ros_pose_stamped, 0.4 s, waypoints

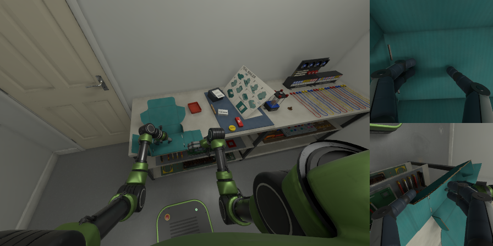R 466 -148 64, 16 73 -66, 1 67 74, 62, tips 0 -40 145, 12 40 147, -12 39 147. L 584 47 21, 18 0 -98, -15 -99 -2, 62, tips 0 40 146, 12 -38 146, -12 -40 147. Base. Head -12 52. Camera 101 -16 844, 60 -13 -79, -21 -98 0
right_pose: {position: {x: 0.4664, y: -0.1483, z: 0.0643}, orientation: {x: 0.039, y: 0.911, z: 0.405, w: 0.070}}
right_gripper: {position: 0.0620}
right_thumb: {thumb_x: 0.0000, thumb_y: -0.0399, thumb_z: 0.1452}
right_index: {index_x: 0.0115, index_y: 0.0395, index_z: 0.1467}
right_middle: {middle_x: -0.0115, middle_y: 0.0390, middle_z: 0.1466}
left_pose: {position: {x: 0.5843, y: 0.0471, z: 0.0211}, orientation: {x: -0.993, y: 0.074, z: -0.088, w: 0.006}}
left_gripper: {position: 0.0618}
left_thumb: {thumb_x: 0.0000, thumb_y: 0.0397, thumb_z: 0.1458}
left_index: {index_x: 0.0115, index_y: -0.0385, index_z: 0.1465}
left_middle: {middle_x: -0.0115, middle_y: -0.0401, middle_z: 0.1466}
base: {forward: 0.0000, left: 0.0000, turn_left: 0.000}
head: {pan: -0.208, tilt: 0.906}

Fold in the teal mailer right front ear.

right_pose: {position: {x: 0.5291, y: -0.1112, z: 0.0836}, orientation: {x: 0.039, y: 0.911, z: 0.405, w: 0.068}}
right_gripper: {position: 0.0622}
right_index: {index_x: 0.0115, index_y: 0.0399, index_z: 0.1468}
right_middle: {middle_x: -0.0115, middle_y: 0.0393, middle_z: 0.1467}
left_pose: {position: {x: 0.5834, y: 0.0479, z: 0.0059}, orientation: {x: -0.993, y: 0.074, z: -0.087, w: 0.015}}
left_gripper: {position: 0.0784}
left_thumb: {thumb_x: 0.0000, thumb_y: 0.0498, thumb_z: 0.1470}
left_index: {index_x: 0.0115, index_y: -0.0381, index_z: 0.1466}
left_middle: {middle_x: -0.0115, middle_y: -0.0500, middle_z: 0.1475}
base: {forward: 0.0000, left: -0.0001, turn_left: 0.000}
head: {pan: -0.206, tilt: 0.907}
